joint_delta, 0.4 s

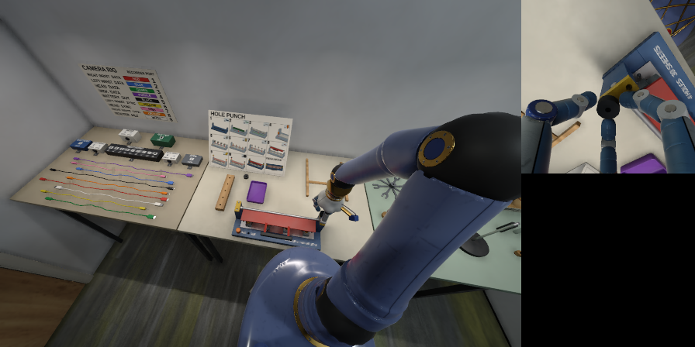R joints 24 18 23 136 -20 26 -93, 377 -22 121, 3 -3 -100, -32 94 -4, 30, tips 0 -23 147, 20 12 146, -20 12 146. Torso joints 572. Base. Camera 14 165 790, 61 11 -79, 18 -98 0

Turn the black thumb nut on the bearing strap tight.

R627520625501441508096499t500500500i500500500m501500500 B500500500
